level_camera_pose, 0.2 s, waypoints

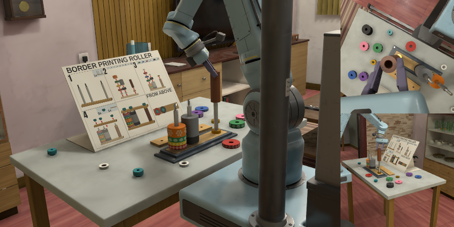R 129 258 1252, 57 82 -7, -11 0 -99, 31. Base. Camera 489, -2 30 96, 100 5 0
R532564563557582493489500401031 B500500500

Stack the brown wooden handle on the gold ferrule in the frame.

R532573563557582493489500401027
